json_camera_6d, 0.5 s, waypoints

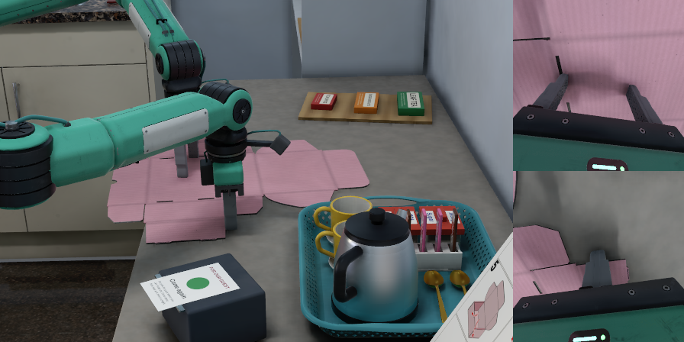R -44 86 1407, 4 91 40, 7 40 -91, 0. L -136 -19 1645, 4 91 40, -15 41 -90, 88. Base. Camera 1460, -3 -91 -41
{"right": {"position": [-0.044, 0.086, 1.407], "rotation": [0.997, -0.067, 0.048, 0.071, 0.401, -0.913], "gripper": 0.000}, "left": {"position": [-0.136, -0.019, 1.645], "rotation": [0.988, 0.020, -0.152, -0.147, 0.407, -0.902], "gripper": 0.088}, "base": [0.000, 0.000, 0.000]}

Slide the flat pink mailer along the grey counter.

{"right": {"position": [-0.078, 0.092, 1.403], "rotation": [0.999, -0.032, -0.019, -0.004, 0.406, -0.914], "gripper": 0.000}, "left": {"position": [-0.151, -0.010, 1.649], "rotation": [0.990, 0.023, -0.141, -0.138, 0.412, -0.901], "gripper": 0.088}, "base": [0.000, 0.000, 0.000]}
